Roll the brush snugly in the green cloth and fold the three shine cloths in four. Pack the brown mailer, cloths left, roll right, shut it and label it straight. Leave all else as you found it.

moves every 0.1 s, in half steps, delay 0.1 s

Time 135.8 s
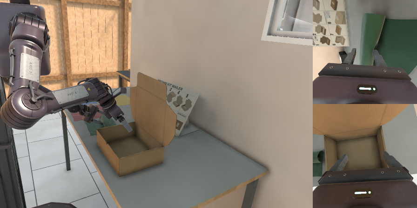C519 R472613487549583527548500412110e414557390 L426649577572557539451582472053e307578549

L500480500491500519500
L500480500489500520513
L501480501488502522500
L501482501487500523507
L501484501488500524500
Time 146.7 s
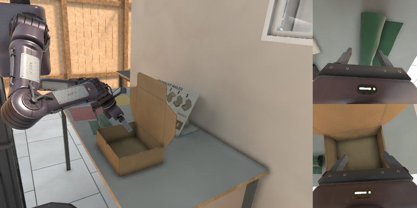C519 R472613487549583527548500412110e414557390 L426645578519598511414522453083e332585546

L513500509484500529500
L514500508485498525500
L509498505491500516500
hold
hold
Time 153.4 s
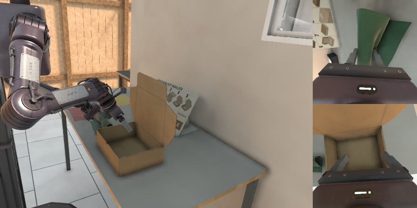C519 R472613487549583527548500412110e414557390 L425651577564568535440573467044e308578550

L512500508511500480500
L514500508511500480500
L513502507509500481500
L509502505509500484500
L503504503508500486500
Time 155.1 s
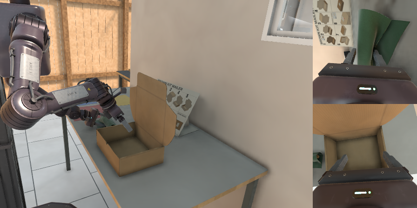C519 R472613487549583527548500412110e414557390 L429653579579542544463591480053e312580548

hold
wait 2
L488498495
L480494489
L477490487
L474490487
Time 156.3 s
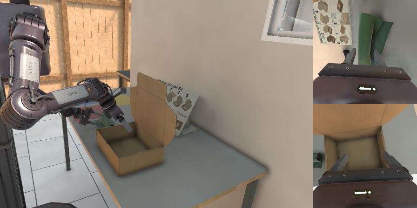C519 R472613487549583527548500412110e414558390 L420648574577549542457587477062e302575547

L497484500487500523507e492494503
L500482500485500525500
L500480500484500526506
L500482500485500527500
L500486500485500527505
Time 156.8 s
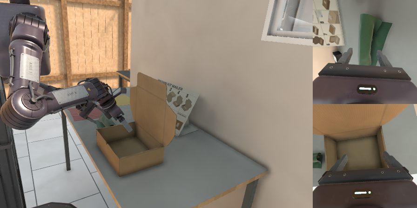C519 R472613487549583527548500412110e414557390 L420644574562571534438571466075e302575549

L500490503484500529500
L503496503484500529500
L503500503485500527500
L503504503485500527500
L504504504484500526500
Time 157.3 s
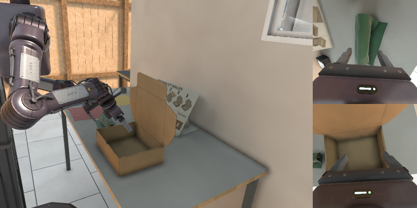C519 R472613487549583527548500412110e414557390 L421643574540589522422546457080e311579549

L509502505485500525503
L509502505487500526500
L510500507487500523500
L510500507488500522500
L510500507488500522500
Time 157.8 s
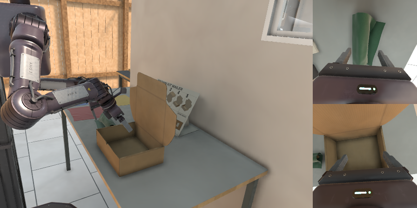C519 R472613487549583527548500412110e414557390 L424644576519598510414521453083e327585544

L509500508489500520500
L510500507489500517500
L509500508491498516500
L509498505492500514500
L504498504495500509500
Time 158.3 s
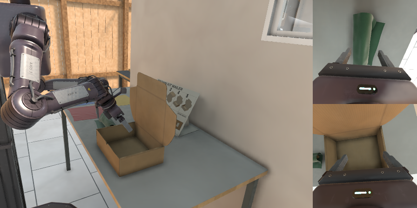C519 R472613487549583527548500412110e414557390 L427644578502600501412502452083e342586545

hold
hold
hold
hold
L506500505496500507503
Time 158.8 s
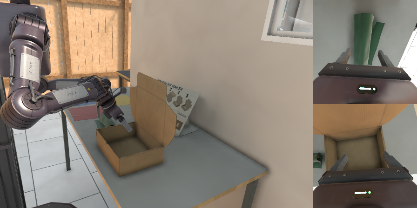C519 R472613487549583527548500412110e414557390 L428644578501600500412500452083e343586545

L515500511492500514500
L520498513491500519500
L517498511489500520505
L513498509487500523500
L507498507487500526500
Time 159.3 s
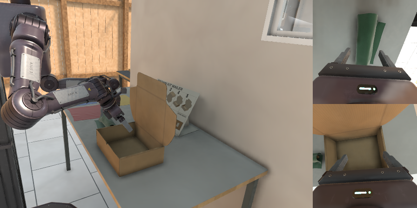C519 R472613487549583527548500412110e414557390 L432644581482598490414480453088e359583550

L504498504487500526500
L500498500487500526500
L496502499489500520500
L493508499493500513500
L487520496
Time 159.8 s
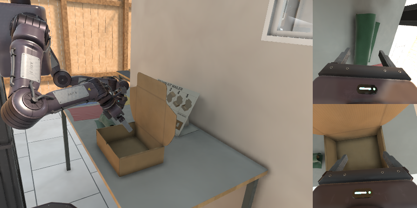C519 R472613487549583527548500412110e414557390 L433645581462590480421457456088e372578556

L483532492499500501500
L478536491
L480532492
L487520496
L496506499
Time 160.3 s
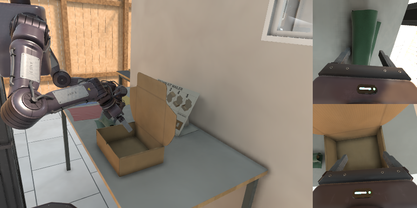C519 R472613487549583527548500412110e414557390 L429653579461590479421456456088e370579555

hold
hold
hold
L497498500500500500496
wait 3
L499500501499500499496
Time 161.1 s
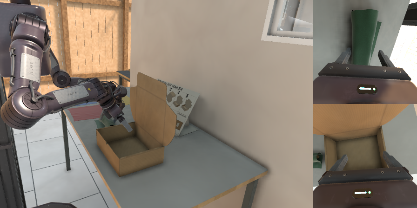C519 R472613487549583527548500412110e414557390 L429653579461590480421456456084e370579555

hold
L497498500500500500496
hold
L497498500500500500496
hold
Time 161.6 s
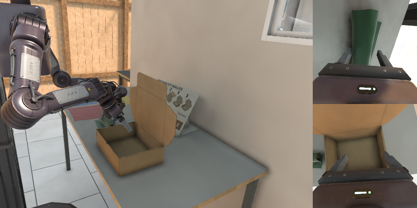C519 R472613487549583527548500412110e414557390 L429653579461590479421456456072e370579555

L497500500500500500496
hold
L497498500500500500496
hold
L497498500501500499496
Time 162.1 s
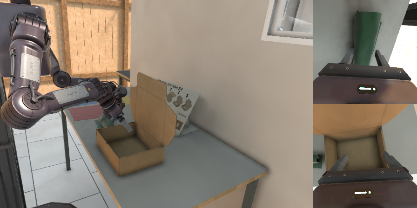C519 R472613487549583527548500412110e414557390 L429653579461590479421456456064e370579555

hold
L497500500500500500496
hold
L499498501499500499496
hold
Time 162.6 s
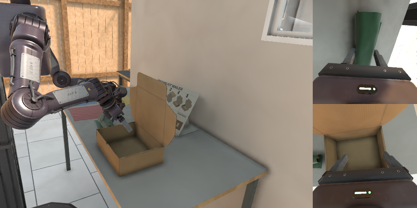C519 R472613487549583527548500412110e414557390 L429653579462590479421456456052e370579555

L497498500500500500496
hold
L497500500500500500496
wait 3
L497500500503500494500
L496500499505500488500
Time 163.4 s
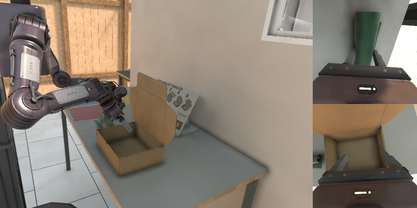C519 R472613487549583527548500412110e414557390 L429653579462590480421457456050e369579555

L494500500507500487500
L494500500507500487500
L497500500508500486500
L497500500509500484506
L497500500508500483500
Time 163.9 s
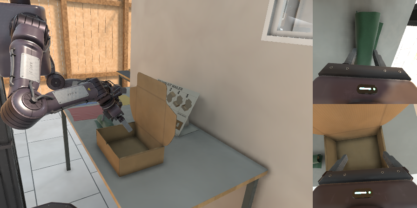C519 R472613487549583527548500412110e414557390 L429653579474596486416470454050e360583551

L496500499508500483500
L497500500509500484500
L497500500511500483500
L497500500511500480500
L497500500511500480500
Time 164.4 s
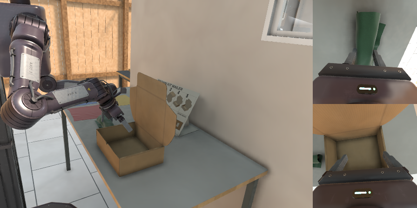C519 R472613487549583527548500412110e414557390 L428653578490599495413489452049e350585547

L497500500511500480500
L497500500511500480500
L499502501512500478506
L497502503512500478500e454500493
L499500501511500477500
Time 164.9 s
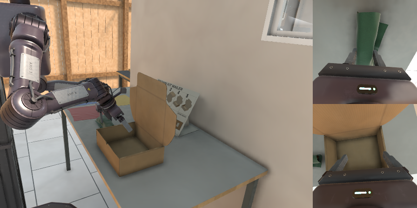C519 R472613487549583527548500412110e414557390 L428653578509599505413511452048e337586546

L499500501513500477506
L499498501513500477500
L499498501512500476500
L499498501512500476500
L499498501512500478500
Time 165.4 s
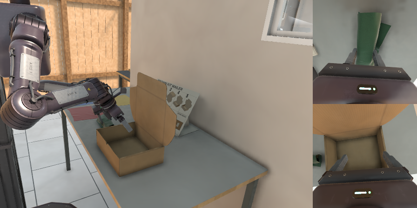C519 R472613487549583527548500412110e414557390 L428653579531594516418535455047e324584547

L500498503512500478500
L501498501512500478500
L499500501512500478500
L499500501512500478500
L499498501512500478500
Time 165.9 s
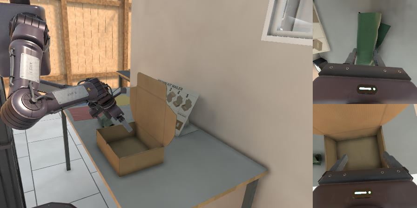C519 R472613487549583527548500412110e414557390 L429652579549583526427556460047e316582548

L501500501512500478500
L501500501512500478500
L500500500511500480500
L499500501509500481500
L499500501511500483500
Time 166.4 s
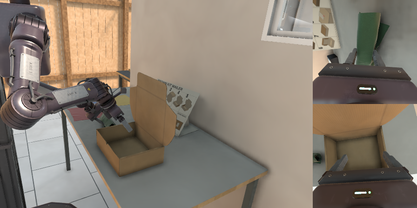C519 R472613487549583527548500412110e414557390 L429652579564569535440573467048e312580548

L501502501511500483500
L501502501509500481500
L500502500508500483500
L500502500508500486500
L500502500508500486500
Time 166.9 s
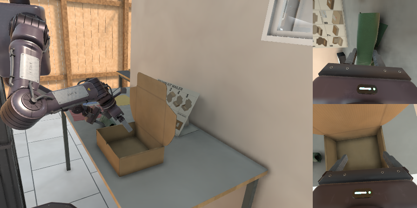C519 R472613487549583527548500412110e414557390 L430653579574554540453584474048e311580546

L500502503507500487500
L500504503507500487500
L500504503507500490500
hold
L499502501501500499500
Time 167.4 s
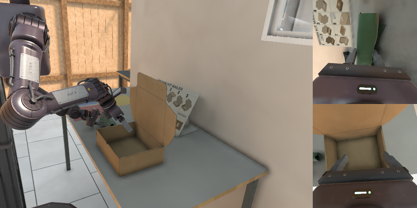C519 R472613487549583527548500412110e414557390 L430653579580542543463591480047e313581546

hold
hold
L497500500500500500500
hold
hold
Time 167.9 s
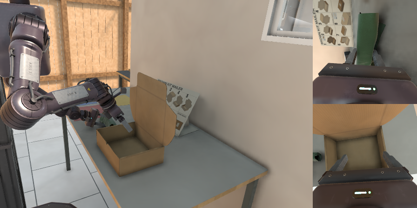C519 R472613487549583527548500412110e414558390 L430653579580541544464591480047e313581545

hold
L497498500500500500500
hold
hold
hold
L499500501500500500510
L499500501500500500508
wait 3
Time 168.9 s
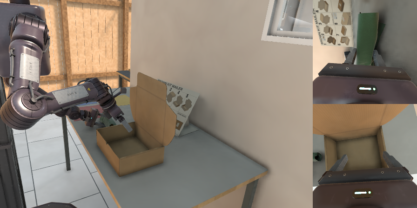C519 R472613487549583527548500412110e414557390 L430653579580541544464591480055e313580545

hold
hold
hold
L491500495
L483500489499500501500
L475500485
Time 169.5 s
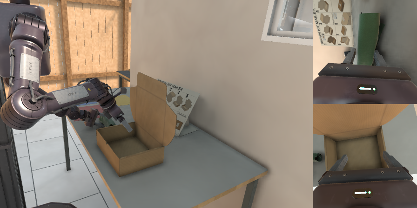C519 R472613487549583527548500412110e414557390 L428653578580541543464591480055e311580545

L468498484499500501500
L464496483
L465494481500500503503
L474492487497500506500
L487488493493498510509
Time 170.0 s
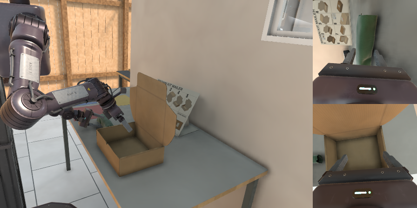C519 R472613487549583527548500412110e414557390 L420652574579544543461590479055e305577544

L494482497489498517500
L496476499485500525514
L497474500485500527500
L497474500485500527500
L499476501485500527500
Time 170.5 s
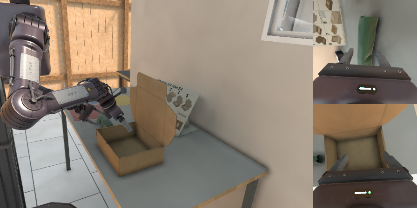C519 R472613487549583527548500412110e414557390 L419646573566566537443575468069e301575546

L500480503485502527500
L500482506485500527500
L502484507484500526500
L505486510485500525500
L506488511487500526500
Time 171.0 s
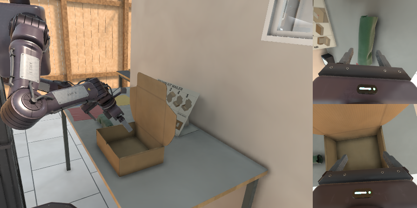C519 R472613487549583527548500412110e414557390 L420642575547584526426553459069e307578548

L506486511487500523500
L505488513488500522500
L505492513488500522500
L508492512489500520500
L508492512489500517500
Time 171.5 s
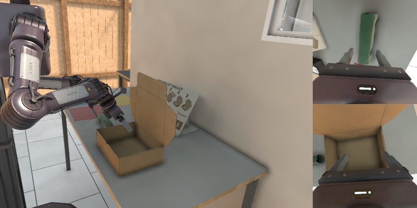C519 R472613487549583527548500412110e414557390 L423639578528595515417532455069e321583544

L506494511492500514500
L503496506496500507500
hold
hold
L497500500500500500500
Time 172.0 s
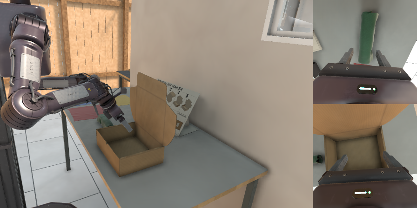C519 R472613487549583527548500412110e414557390 L424638580521597512415524454069e327585543

L497500500 B499504500
B497512500
B495521500
B494529500
B492537500
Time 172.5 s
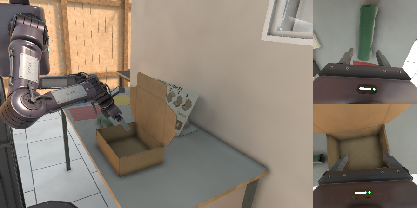C519 R467613493549583527548500412110e409558396 L419638586521597512415524454069e321585549

B490544500
B488549500
B488554500
B487558500
B486562500
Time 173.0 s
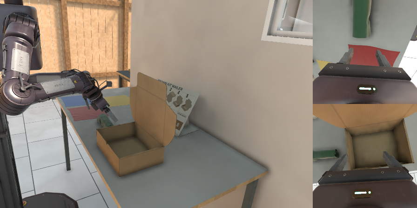C519 R447613514549583527548500412110e390557418 L399638607521597512415524454069e302585570

B485565501
B485566501
B485566500
B485565500
B485563500
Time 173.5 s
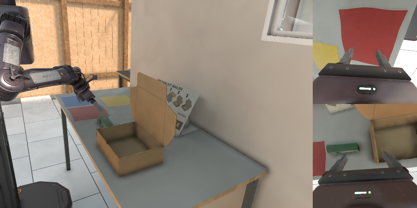C519 R422613543549583527548500412110e365557446 L374638636521597511415524453069e278585598

B486560500
B487556500
B488551500
B490545500
B492538500
